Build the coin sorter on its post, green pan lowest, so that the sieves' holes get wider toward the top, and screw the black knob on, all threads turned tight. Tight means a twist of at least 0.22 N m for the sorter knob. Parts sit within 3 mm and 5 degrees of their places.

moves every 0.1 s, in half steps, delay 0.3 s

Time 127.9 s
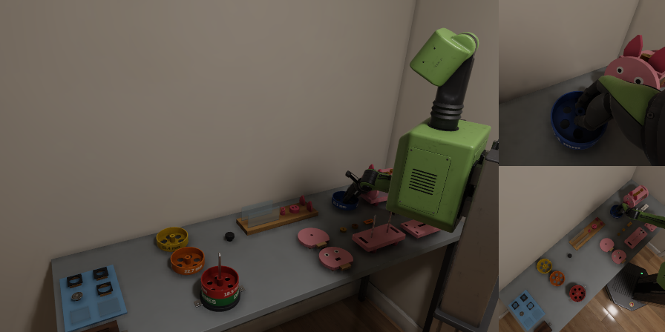C525 R612712622461589522546499589013t515534625i524562626m507561626r490541558e675660540

R450408458505486490500t502512497m499495498
R441420449503484495500t501512496m500495498r500501499
R434430440499482498500
R430440433496480501500i498493498
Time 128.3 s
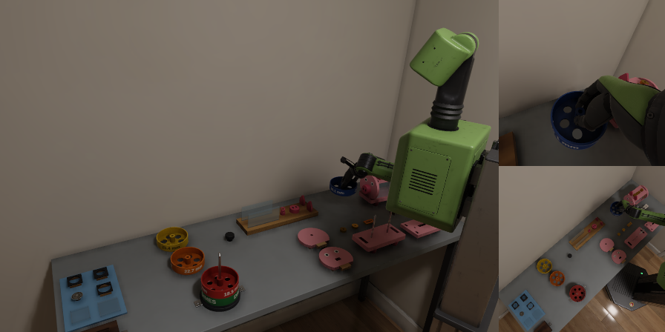C525 R606692617468592524541491591012t516534625i524562626m506561625r490542557e675657544

R427450430495478504500
R424458426493476506500
R422464425492474507500
R423470429492474507500
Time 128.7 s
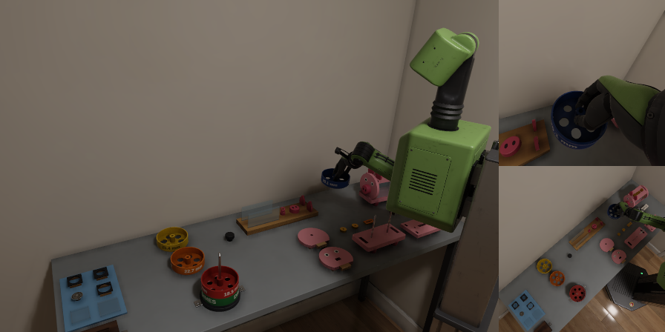C525 R592677604466592518528491596012t516535624i524562626m506561625r490543556e667661544

R428474434492474507500
R442480446493478506500
R459486460497484503500
R479492479499490502500
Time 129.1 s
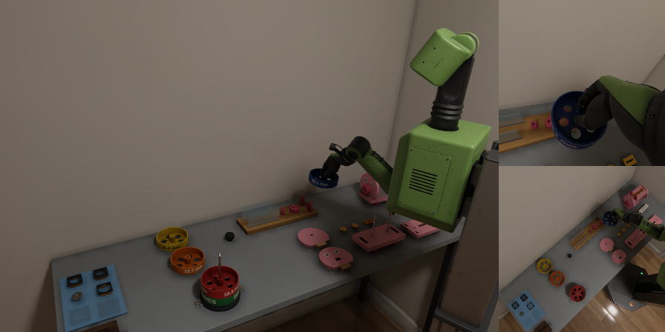C525 R575669587459591505508498600012t516535624i523562626m506561625r490543556e647671535

R491496492
hold
hold
B500500502
